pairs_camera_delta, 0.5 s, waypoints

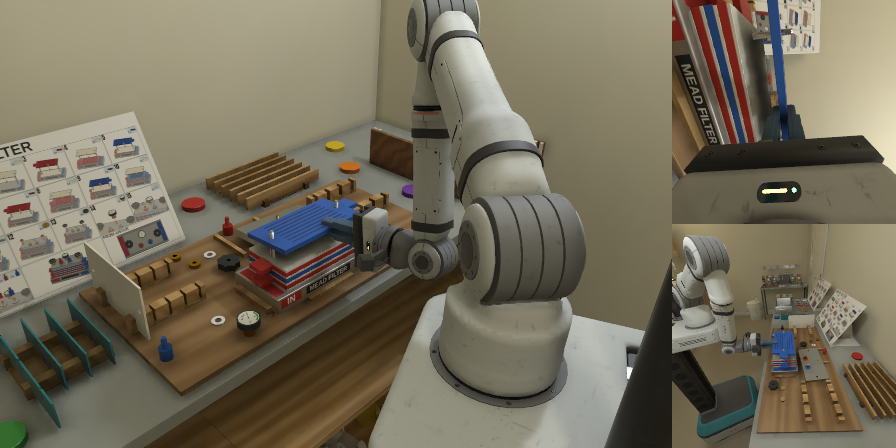R -12 5 1123, -80 -23 56, -6 -89 -45, 9. Base. Camera 703, 1 -86 -50

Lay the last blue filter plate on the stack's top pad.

position x=+0 y=+14 z=+9 rotation rx=-2.0 ry=+0.9 rz=-1.6 grip=-9 | base forward=+0 left=+0 turn_left=+0.0
